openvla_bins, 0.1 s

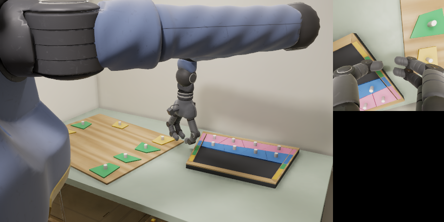R 67 118 1305, -2 94 35, -61 -29 74, 24, tips 0 -24 158, 15 23 160, -15 22 160. Base. Camera 600, 0 -94 -33

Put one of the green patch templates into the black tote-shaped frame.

105 130 122 128 135 131 40 128 128 128 128 128 128 128 128 128 128 128 128
